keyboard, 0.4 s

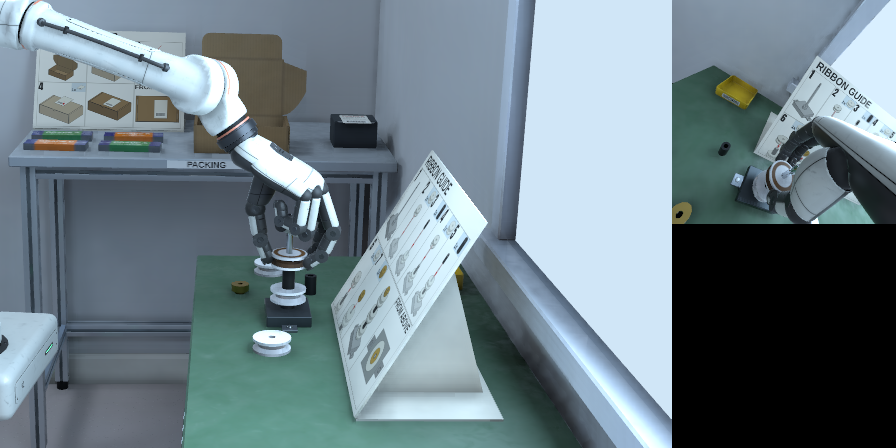R -54 515 1667, -1 100 0, 100 1 -8, 43, tips 22 34 176, 34 98 178, 9 100 178, -14 57 88, -30 57 79. Camera 621, 1 27 96, 100 -4 0

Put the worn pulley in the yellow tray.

> r53 x15 index 0 -1 0 ring 0 1 -4 little -1 1 -3
